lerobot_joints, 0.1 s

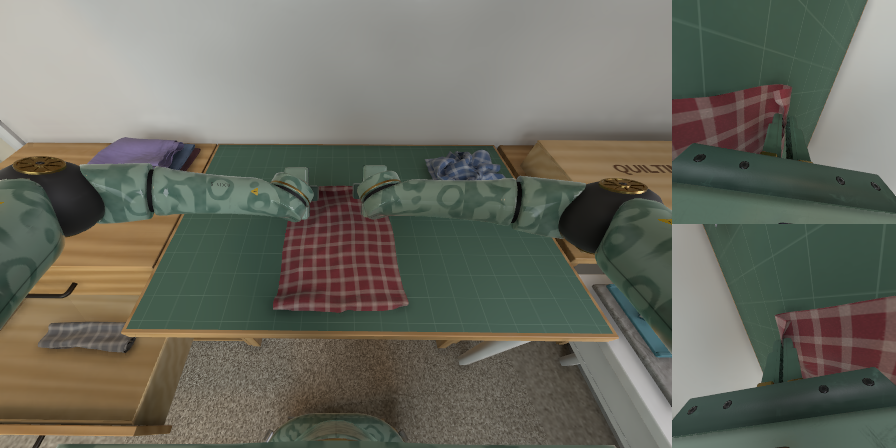R joints 85 23 -99 90 44 -78 22, 653 -82 830, 77 0 -64, -64 0 -77, 2. L joints 91 22 -107 92 45 -75 27, 649 84 828, 77 -1 -64, 64 -1 77, 8. Torso joints 254. Base. Head 0 52. Camera 178 0 1282, 62 0 -78, 0 -100 0
{"right_j1.pos": 85.0, "right_j2.pos": 22.6, "right_j3.pos": -98.8, "right_j4.pos": 90.5, "right_j5.pos": 43.7, "right_j6.pos": -78.2, "right_j7.pos": 21.8, "right_grip.pos": 2, "left_j1.pos": 90.8, "left_j2.pos": 22.2, "left_j3.pos": -107.3, "left_j4.pos": 91.7, "left_j5.pos": 45.3, "left_j6.pos": -74.9, "left_j7.pos": 26.7, "left_grip.pos": 7, "t1.pos": 254.1, "forward.pos": 0.0, "left.pos": 0.0, "turn_left.pos": 0.0, "pan.pos": 0.1, "tilt.pos": 51.6}

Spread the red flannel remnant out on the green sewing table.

{"right_j1.pos": 85.6, "right_j2.pos": 20.9, "right_j3.pos": -98.6, "right_j4.pos": 85.3, "right_j5.pos": 43.9, "right_j6.pos": -74.2, "right_j7.pos": 18.6, "right_grip.pos": 2, "left_j1.pos": 92.0, "left_j2.pos": 20.4, "left_j3.pos": -108.3, "left_j4.pos": 86.6, "left_j5.pos": 45.9, "left_j6.pos": -70.5, "left_j7.pos": 23.9, "left_grip.pos": 7, "t1.pos": 253.7, "forward.pos": 0.0, "left.pos": -0.1, "turn_left.pos": 0.0, "pan.pos": 0.1, "tilt.pos": 51.7}
